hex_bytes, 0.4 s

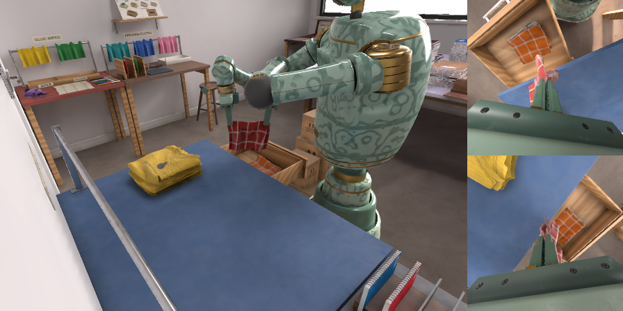R -33 437 1034, 6 100 0, 6 0 100, 2. L 111 440 1026, -17 98 2, -5 2 -100, 3. Base. Camera 1376, -2 50 87, 100 4 0

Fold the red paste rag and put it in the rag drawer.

800800800800800800FFF7FD8008087EF7FB800FFF81C7CC710
